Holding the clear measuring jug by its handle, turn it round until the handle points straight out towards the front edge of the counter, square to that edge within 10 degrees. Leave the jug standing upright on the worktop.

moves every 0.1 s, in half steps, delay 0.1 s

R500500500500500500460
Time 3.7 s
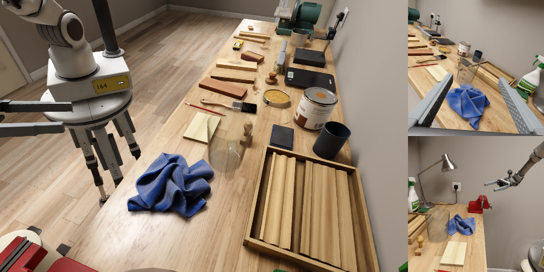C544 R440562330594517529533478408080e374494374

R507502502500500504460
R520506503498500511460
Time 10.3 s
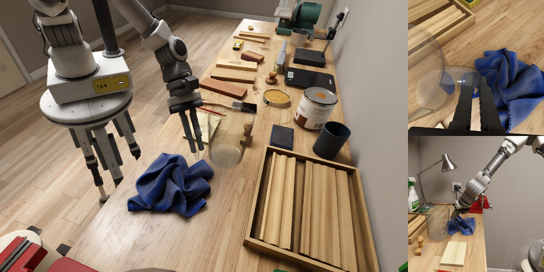C544 R498603349523577441406504467010e425493385

R489502532500542500500
R491502533500542500500
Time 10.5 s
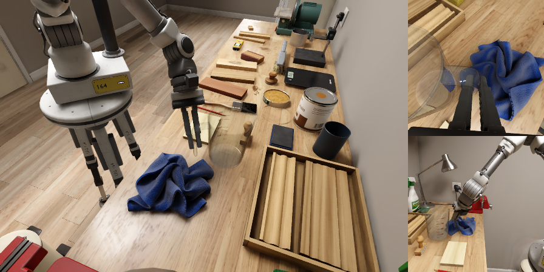C544 R497604352515578439402504482010e429494387

R494502534500542500500
R497504536500542500500
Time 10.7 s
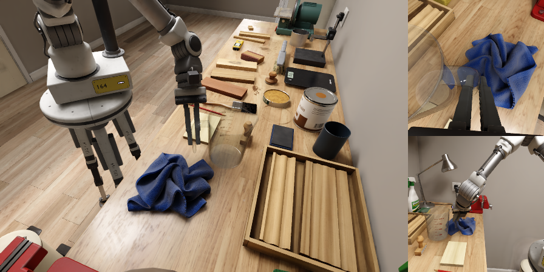C544 R496604355505577437400503496010e433496388

R499504535500542500500
R500508534500538500500
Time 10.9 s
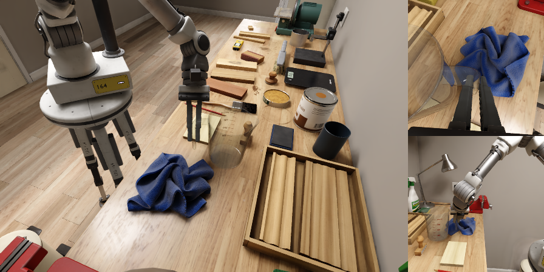C544 R496605360493577437401503515010e437498389

R503510529500534500500
R502510521499526498500
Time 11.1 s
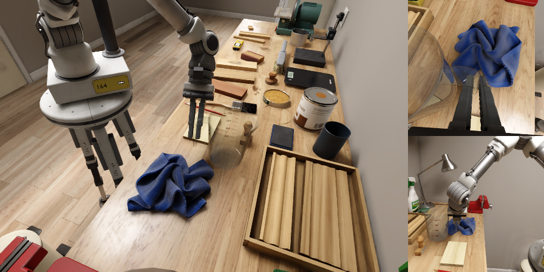C544 R496606363485577438404503527010e441501390

R502510512499516498500e518520497
R502506506
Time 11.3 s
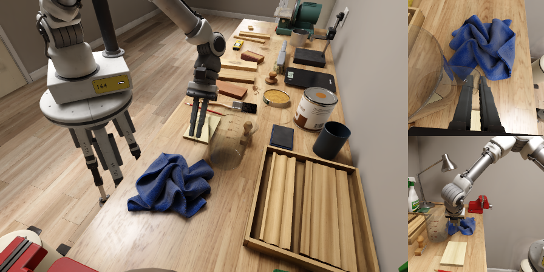C544 R496607364482577439406503533010e443503390

R500504500
R500502500
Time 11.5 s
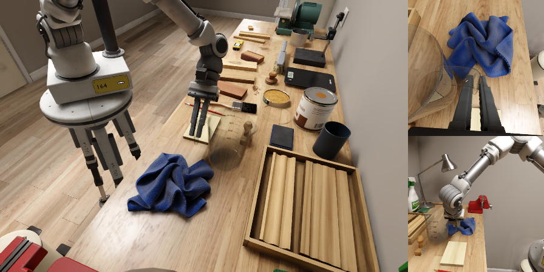C544 R496607364481577439406504534010e444504390

hold
hold
